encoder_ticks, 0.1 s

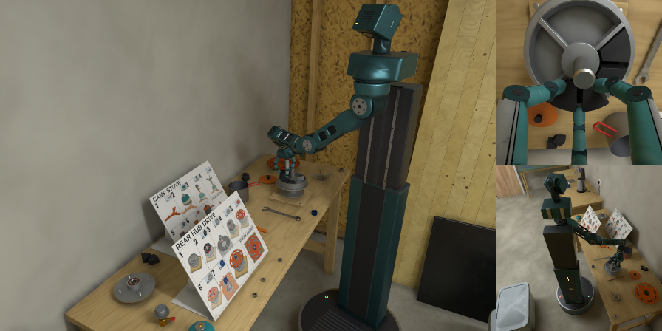R joints 98 42 50 -38 -96 -89, -48 -488 137, 4 4 -100, 98 -20 3, 43, tips 0 -29 151, 26 15 151, -27 15 151. Torso joints 813. Base. Camera 1323 612 996, -64 -64 -42, -70 71 -2
3158,2525,2615,1612,954,1030,43,0,-29,151,26,15,151,-27,15,151,813,0,0,2048

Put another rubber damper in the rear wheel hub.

3158,2524,2626,1612,947,1023,28,-1,-1,138,-13,-2,128,11,-7,124,813,0,0,2048
